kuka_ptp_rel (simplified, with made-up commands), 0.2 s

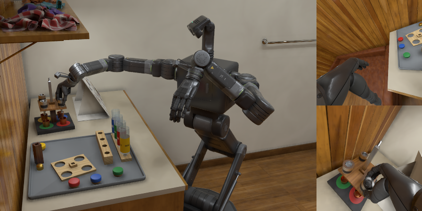R joints 95 76 -88 82 48 -96 110, 457 -649 983, 19 -10 -98, -24 -97 5, 28, tips 14 24 124, 25 67 125, 5 66 125, -10 43 56, -22 42 51. L joints 93 34 -52 105 63 -110 56, 498 150 1135, 0 0 -100, -100 0 0, 96, tips 15 12 123, 21 -106 124, 4 -106 125, -13 -107 122, -28 -104 102. Torso joints 265. Base. Camera 1539 786 1665, -75 -54 -38, -59 81 1

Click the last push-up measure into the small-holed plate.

R: PTP_REL {A1 -0.77, A2 -0.02, A3 -0.26, A4 0.01, A5 -0.35, A6 0.65, A7 0.60}
R: GRIP(12.8)
L: PTP_REL {A1 0.06, A2 -0.13, A3 -0.05, A4 -0.10, A5 -0.04, A6 -0.03, A7 0.01}
